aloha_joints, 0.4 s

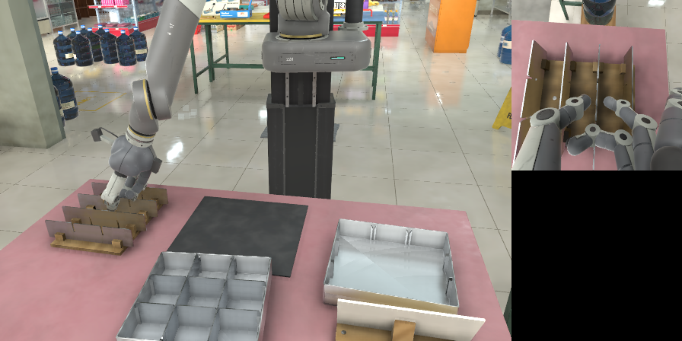R joints 23 56 -17 103 138 -18 27, 463 -439 849, -7 -45 -89, -99 15 0, 22, tips 0 -23 176, 30 123 159, 0 23 178, -30 -25 119. Torso joints 867. Camera 1329 -22 1350, -89 -9 -44, -8 100 -4
[0.402, 0.984, -0.289, 1.796, 2.404, -0.316, 0.470, 0.14, 0.000, -0.023, 0.176, 0.030, 0.123, 0.159, 0.000, 0.023, 0.178, -0.030, -0.025, 0.119, 0.867]

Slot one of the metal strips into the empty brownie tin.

[0.404, 0.984, -0.289, 1.796, 2.400, -0.314, 0.471, 0.10, 0.000, -0.015, 0.175, 0.030, 0.124, 0.157, 0.000, 0.017, 0.176, -0.030, -0.025, 0.119, 0.866]
